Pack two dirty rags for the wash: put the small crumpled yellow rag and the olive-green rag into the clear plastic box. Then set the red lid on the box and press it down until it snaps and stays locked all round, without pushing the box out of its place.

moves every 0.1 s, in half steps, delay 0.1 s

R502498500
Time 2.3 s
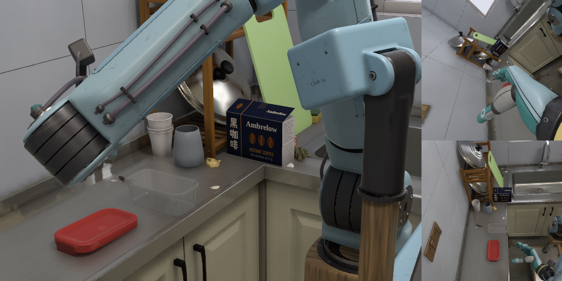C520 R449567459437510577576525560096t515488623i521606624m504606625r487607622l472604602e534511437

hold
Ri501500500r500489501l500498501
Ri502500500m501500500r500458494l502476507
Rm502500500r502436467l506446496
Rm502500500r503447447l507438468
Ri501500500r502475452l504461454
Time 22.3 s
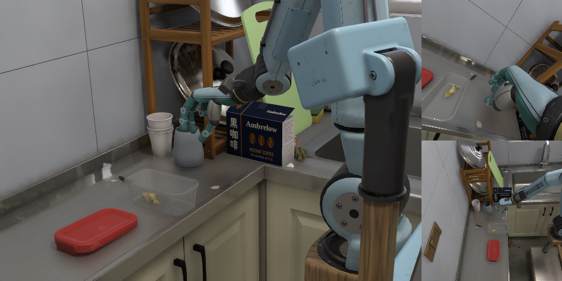C520 R492611561463592511432465565025t512528625i521576626m504560625r490543556l478542551e552504478

R629470570480540513500
R631472570480542513500
R631474570480542513500
R631478570480542513500
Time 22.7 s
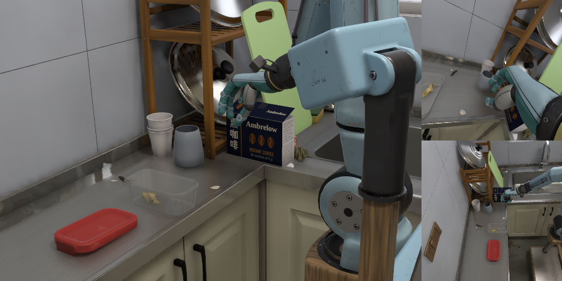C520 R513606572458590509451469582025t512528625i521576626m504560625r490543556l478542551e557504478

R631482568480542513500
R631486570480542513500
R633494569480544513500e464512554
R633502569478544514500
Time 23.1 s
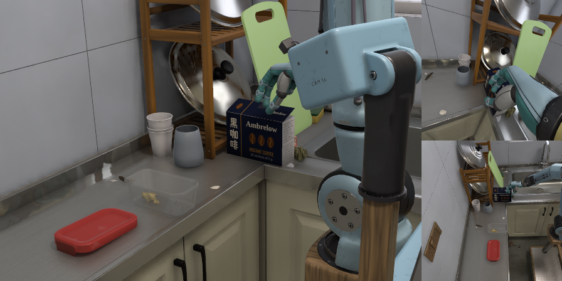C520 R534603583453588509474476594025t512528625i521576626m504560625r490543556l478542551e556504482

R629514568478544514500
R626528566478544514500
R622546563480542513500
R615566560480542513500
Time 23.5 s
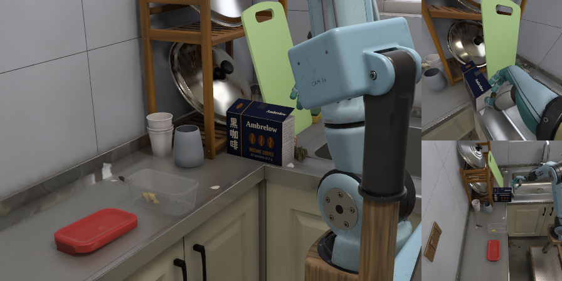C520 R554606594449585510499487599025t512528625i521576626m504560625r490543556l478542551e548507495

R592586556482538513500
R559606553486534512500
R523608543489524508500
R493596530
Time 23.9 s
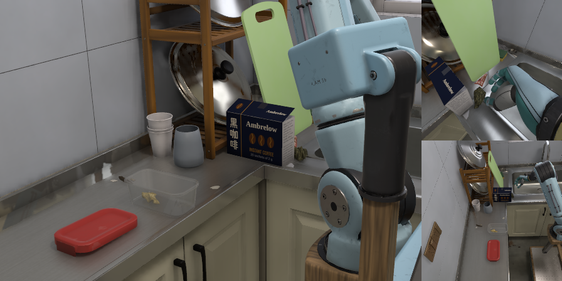C520 R568620604445582513520498598025t512528625i521576626m504560625r490543556l478542551e543517516

R480568515
R483538505500504500500
hold
hold
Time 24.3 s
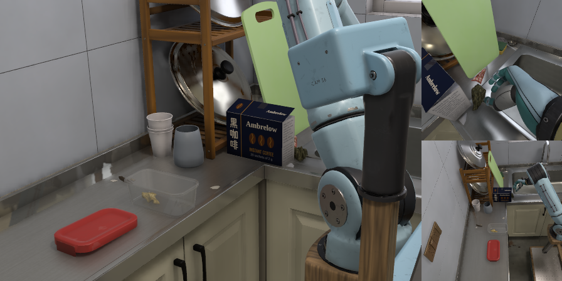C520 R566631607444582514524500597025t512528625i521576626m504560625r490543556l478542551e540524527

hold
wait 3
R498496498
hold
hold
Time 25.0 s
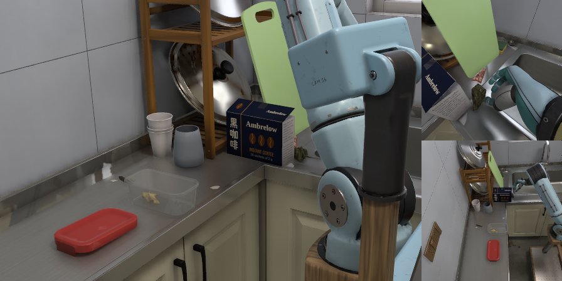C520 R565631607445582514525500597025t512528625i521576626m504560625r490543556l478542551e539525527

R500498498
R500498498
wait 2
R488514502500490500500t503495500i503494500m502510500r500497510l501497509
R475530508500482500500t503492500i503497500m502514500
R461546512500474502500t502489500i502502500m502516500e488544551
